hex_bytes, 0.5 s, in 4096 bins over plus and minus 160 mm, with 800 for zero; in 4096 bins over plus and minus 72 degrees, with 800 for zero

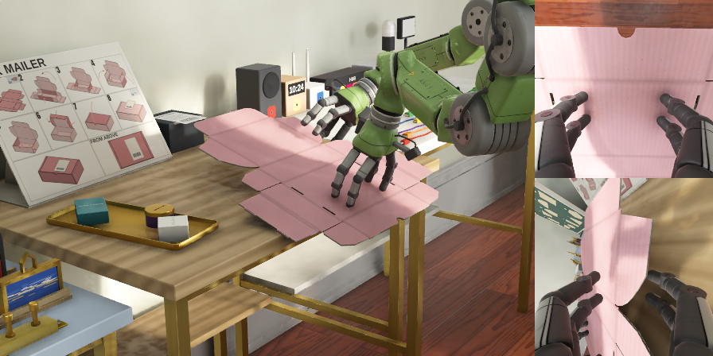R 90 466 1816, -75 50 -43, 11 73 67, 64, tips 19 -40 147, 18 40 147, -18 40 147, -18 -40 147. L 171 518 1594, -26 94 22, -63 0 -77, 101, tips 18 58 147, 18 -58 147, -18 -57 146, -18 59 146. Base. Camera 1316, -1 29 96, 100 3 0

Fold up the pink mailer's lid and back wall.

6DD6E094489583B7DE7B98008008008008008008008008008008008008048057FB80080080033F8007FE7F3800800800800800800800800800800800800
